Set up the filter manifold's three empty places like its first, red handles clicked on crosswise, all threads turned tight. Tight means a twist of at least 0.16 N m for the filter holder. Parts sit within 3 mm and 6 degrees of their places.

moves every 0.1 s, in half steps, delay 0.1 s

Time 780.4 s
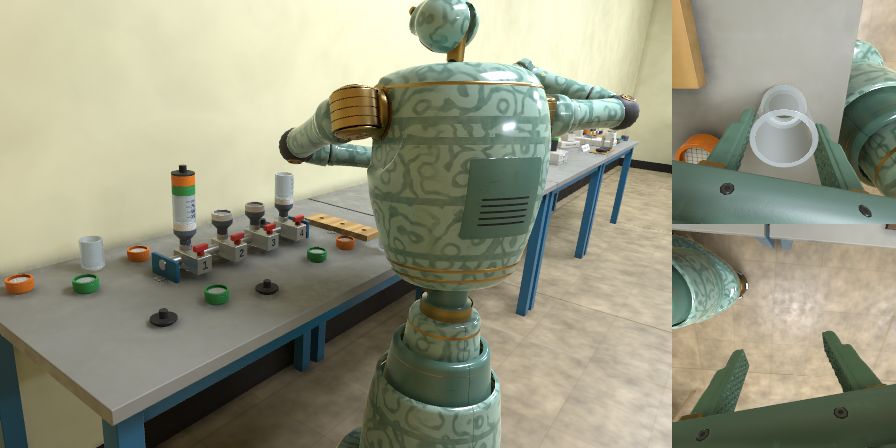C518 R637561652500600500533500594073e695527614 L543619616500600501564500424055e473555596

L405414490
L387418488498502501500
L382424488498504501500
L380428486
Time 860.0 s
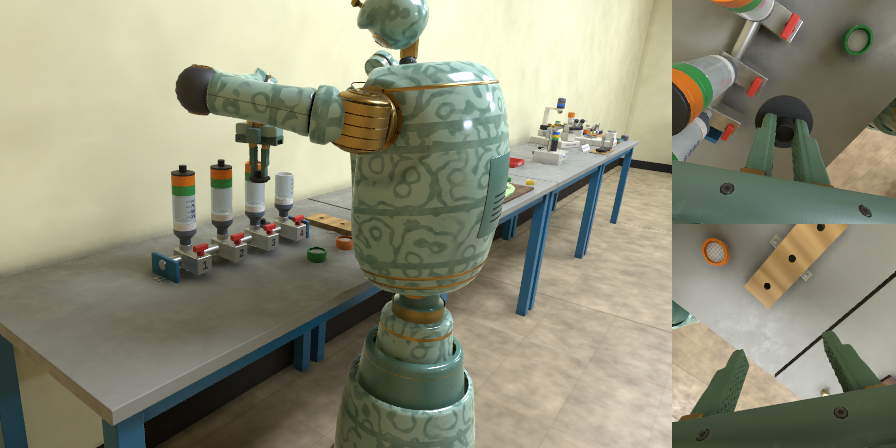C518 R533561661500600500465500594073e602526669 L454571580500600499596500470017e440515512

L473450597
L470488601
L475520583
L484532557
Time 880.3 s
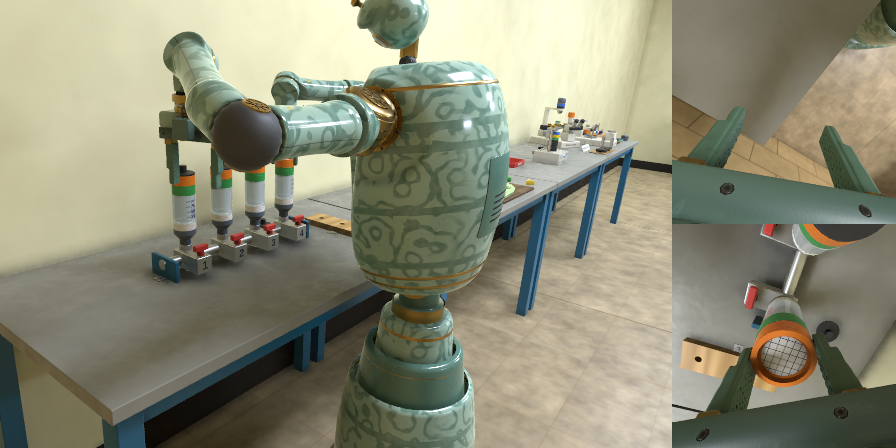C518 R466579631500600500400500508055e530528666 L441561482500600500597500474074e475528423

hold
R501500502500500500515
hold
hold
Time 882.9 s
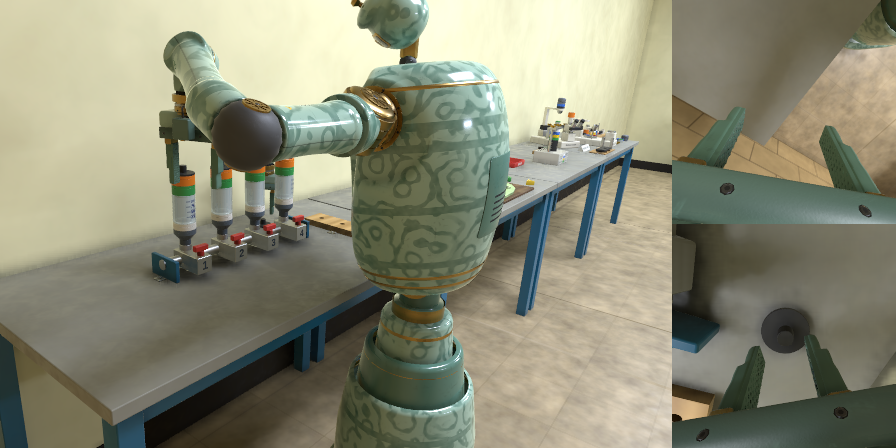C518 R447625658500600500400500509040e516551652 L441561482500600500597500474074e475528423

R500500497
hold
R500508500
R499522498
R498532497
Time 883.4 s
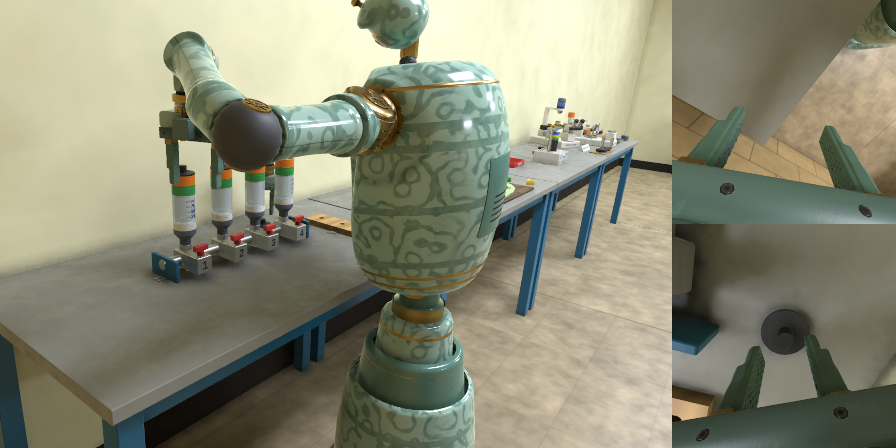C518 R447628658500600500400500509040e516553651 L441561482500600500597500474074e475528423

R499532498
R500524500
R501516502
R500506500
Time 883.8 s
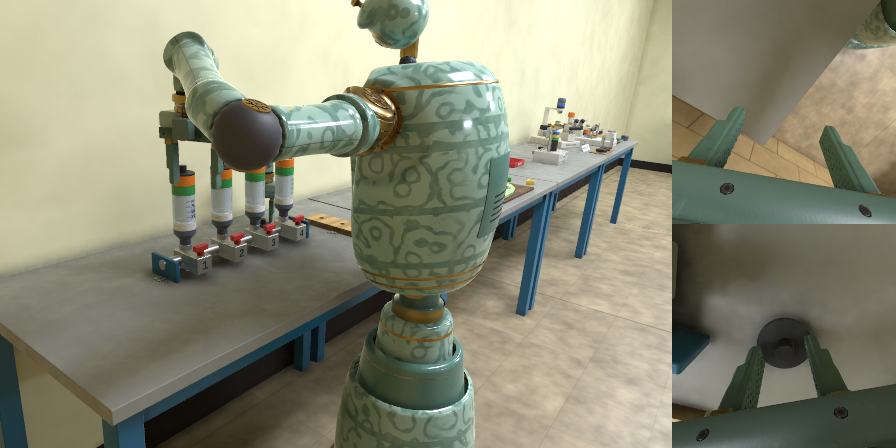C518 R446633658500600500400500509040e515556648 L441561482500600500597500474074e475528423

hold
hold
R500500500500500500471
hold
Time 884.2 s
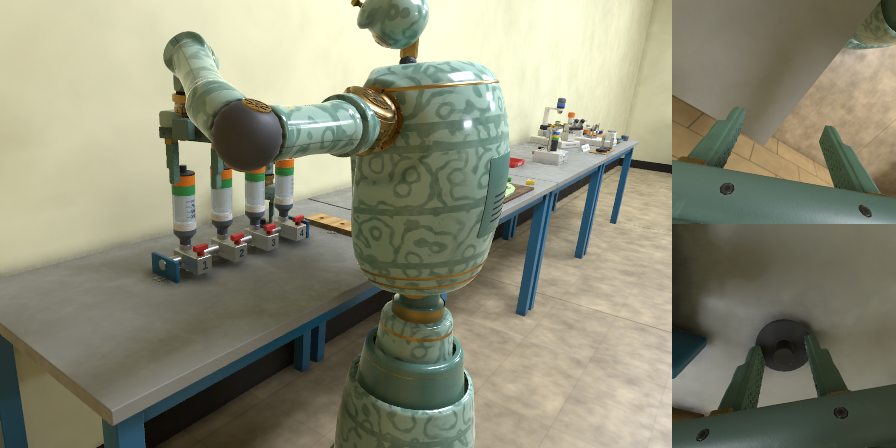C518 R446633658500600500400500509023e514556648 L441561482500600500597500474074e475528423

hold
R502498499
hold
R501498502500500500494
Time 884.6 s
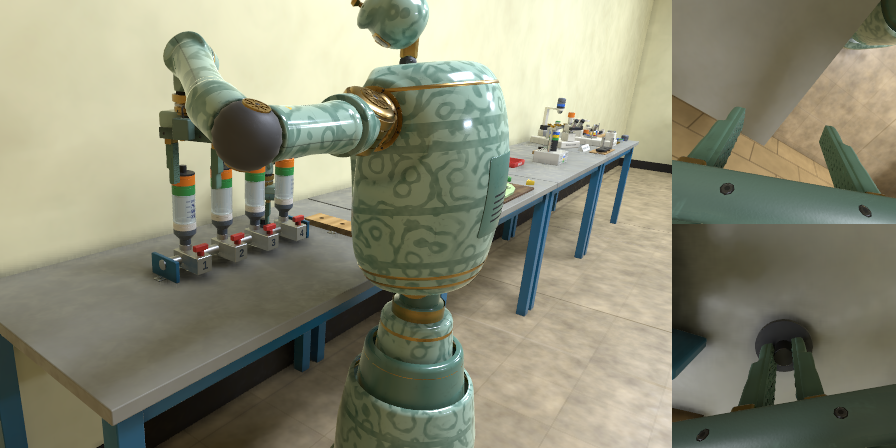C518 R446633657500600500400500509017e514556648 L441561482500600500597500474074e475528423

hold
hold
hold
R502462496
R504422492
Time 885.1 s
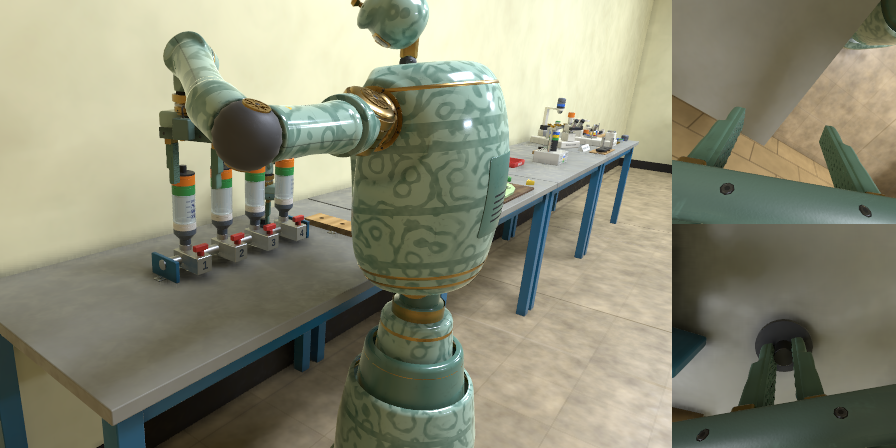C518 R446633658500600500400500509017e515554649 L441561482500600500597500474074e475528423

R509390489
R513378484
R515372480499502498500
R516370477
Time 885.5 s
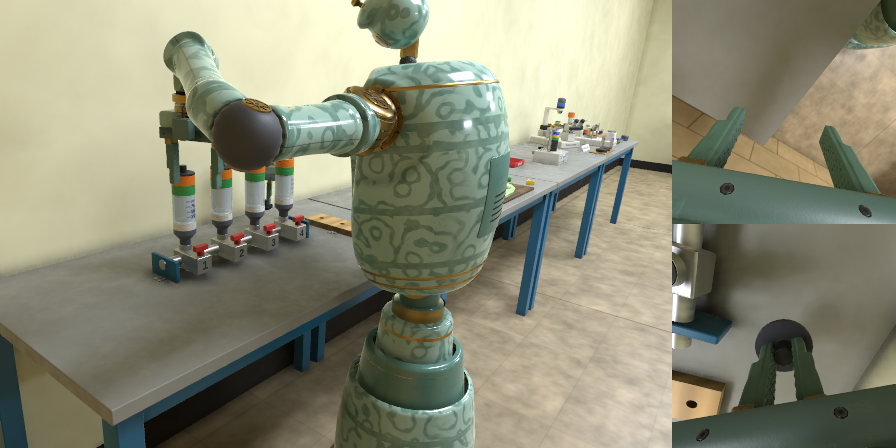C518 R448610655499600500400499509017e520542658 L441561482500600500597500474074e475528423

R517370476
R517370476500502500500
R517372476
R517374476
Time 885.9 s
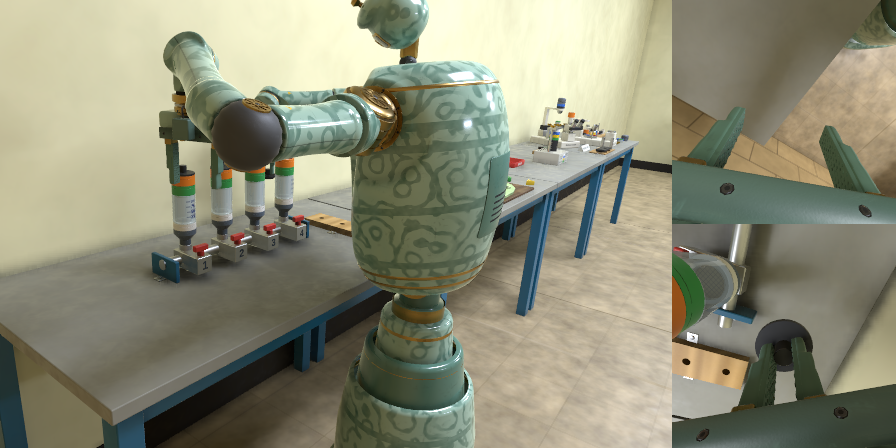C518 R452581649499600501401499510017e524527662 L441561482500600500597500474074e475528423

R523388470499502498500
R530408459
R544448437
R554486423
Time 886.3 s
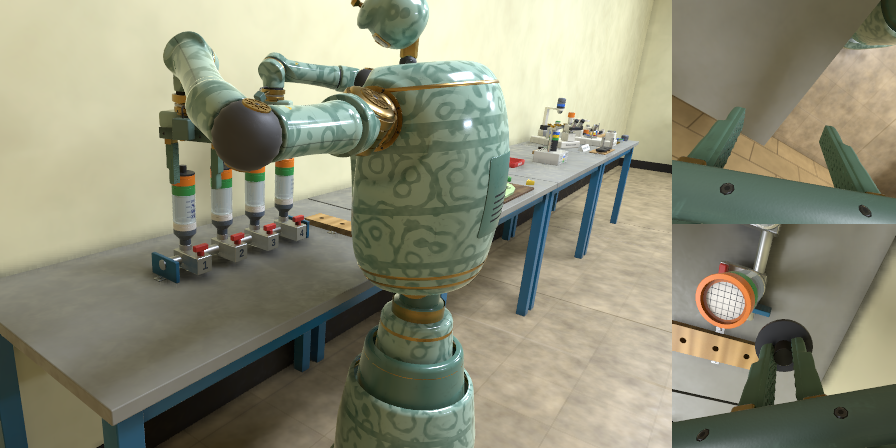C518 R457563643499600501401499512017e527517663 L441561482500600500597500474074e475528423

R550516431
R534528452499502498500
R518522473
hold
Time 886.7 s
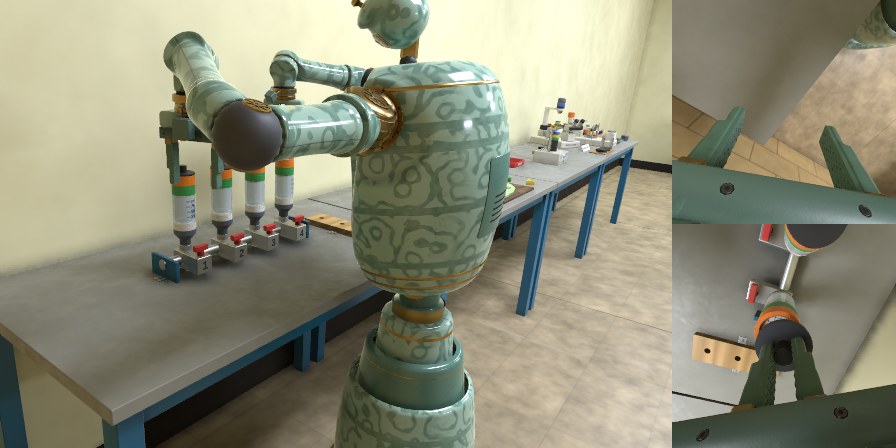C518 R466566630500600501401500512017e528520665 L441561482500600500597500474074e475528423

hold
hold
R501502502
R502506506
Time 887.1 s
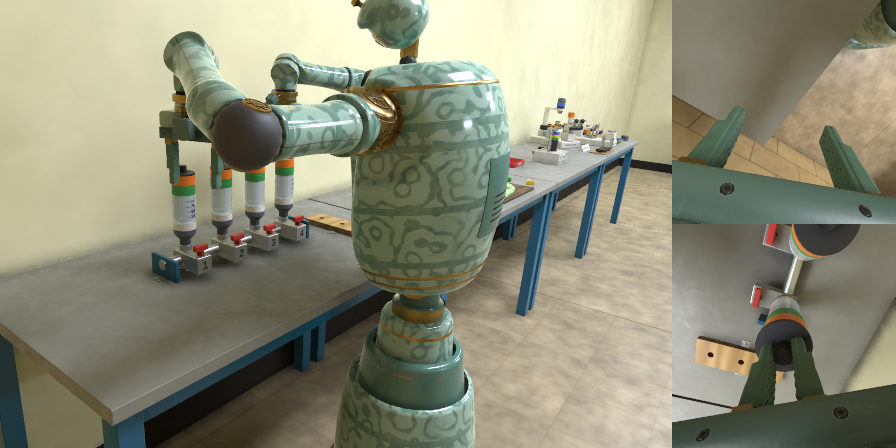C518 R466567630500600500401500512017e529521665 L441561482500600500597500474074e475528423

R503508508
R503508508
R502508506
R502510503
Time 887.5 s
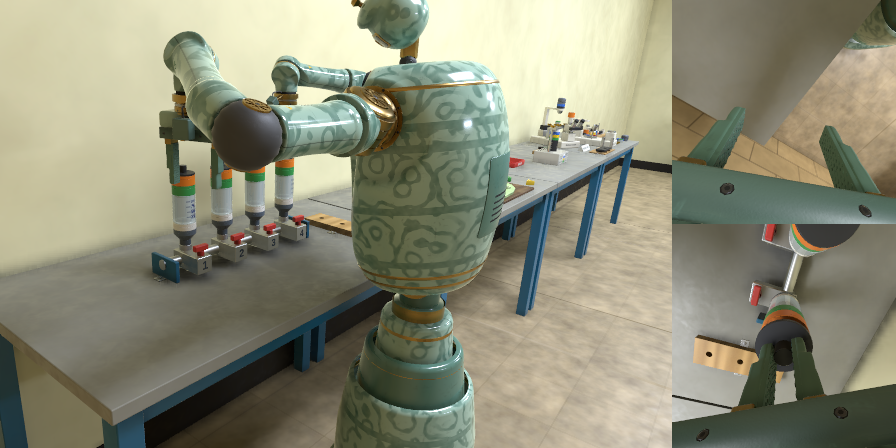C518 R466569631500600500401500512017e529522666 L441561482500600500597500474074e475528423

R501512502
R500510500
R500508500
R502508499
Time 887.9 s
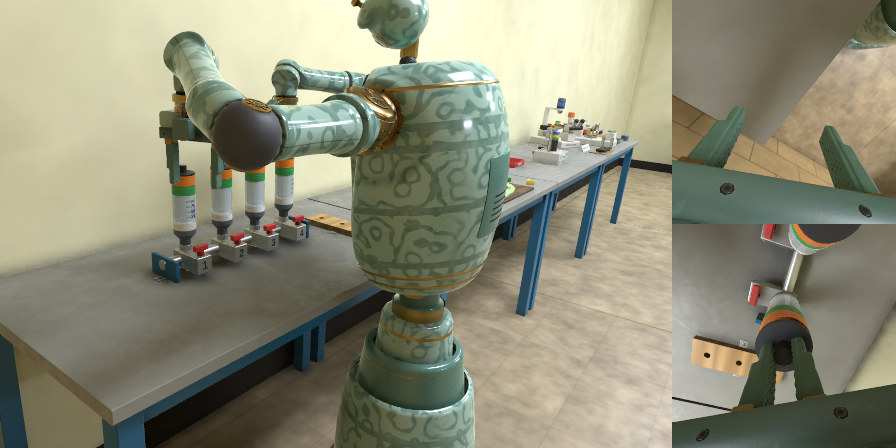C518 R466571632500600500401500512017e530523666 L441561482500600500597500474074e475528423

R502510499
R502510499
R500498500
hold
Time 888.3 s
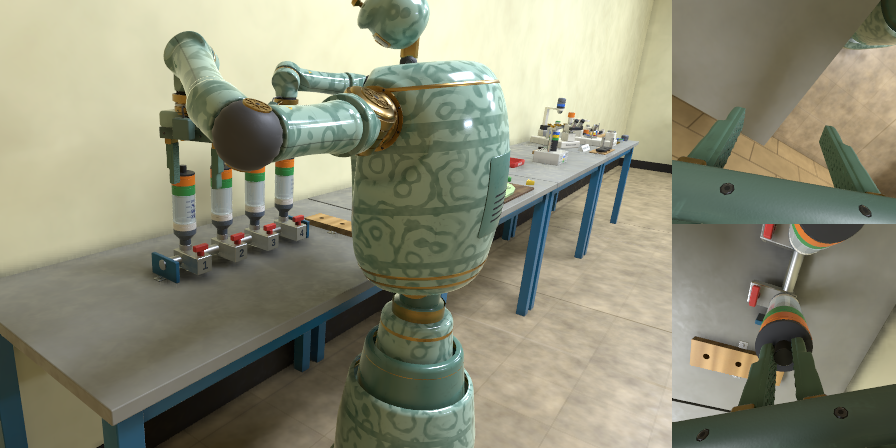C518 R466572632500600500401500512017e530524666 L441561482500600500597500474074e475528423

R500500500
hold
hold
hold
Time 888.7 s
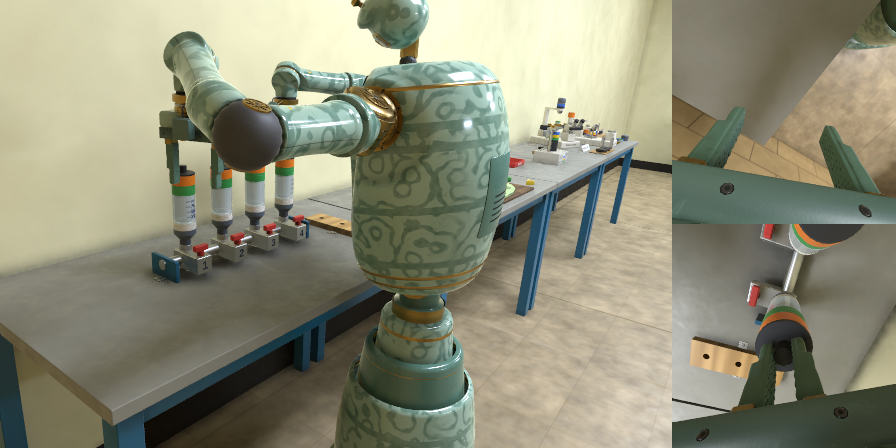C518 R466572631500600500401500512017e530524666 L441561482500600500597500474074e475528423

R500500500500500500515
hold
hold
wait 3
R505468497
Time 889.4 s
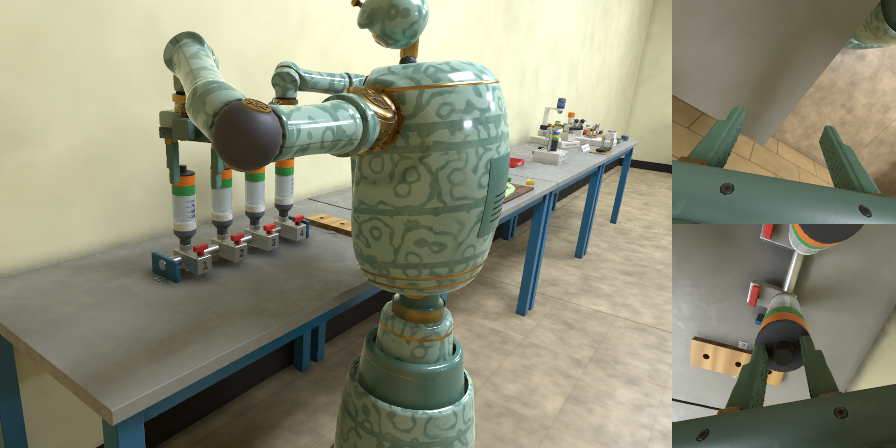C518 R466572631500600500401500512032e530524666 L441561482500600500597500474074e475528423

R513438491
R535428473
R558438457
R576452445
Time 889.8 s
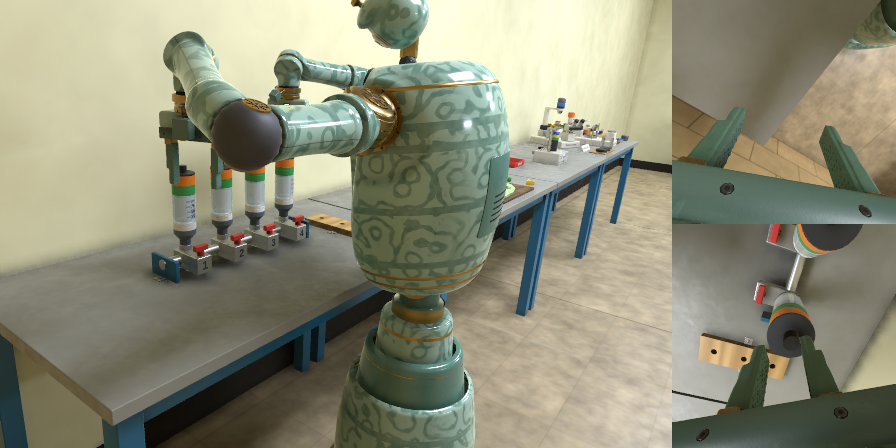C518 R473560626500600501401500512032e532517666 L441561482500600500597500474074e475528423

R581466438
R570480446
R553490461
R530496479
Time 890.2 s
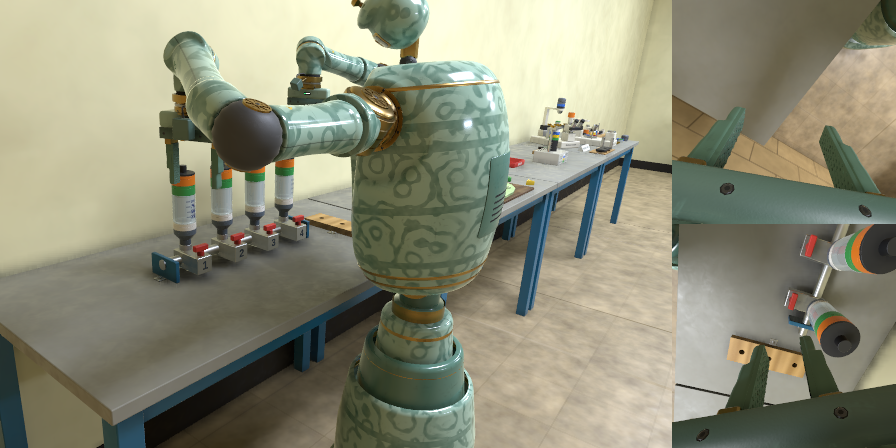C518 R487555616499600501401499512032e535515668 L441561482500600500597500474074e475528423

hold
hold
hold
R502500499
